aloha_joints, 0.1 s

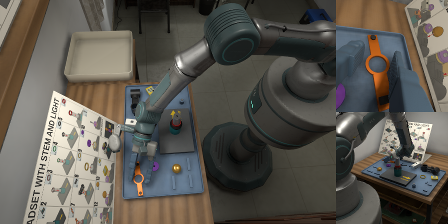R joints -24 69 83 95 47 30, 598 451 24, 4 82 -57, 100 -1 6, 44. Torso joints 263. Camera 464 571 801, 8 -48 -88, -98 -22 3
[-0.418, 1.202, 1.445, 1.654, 0.826, 0.531, 0.49, 0.263]

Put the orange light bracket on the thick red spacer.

[-0.418, 1.201, 1.451, 1.665, 0.825, 0.513, 0.28, 0.263]
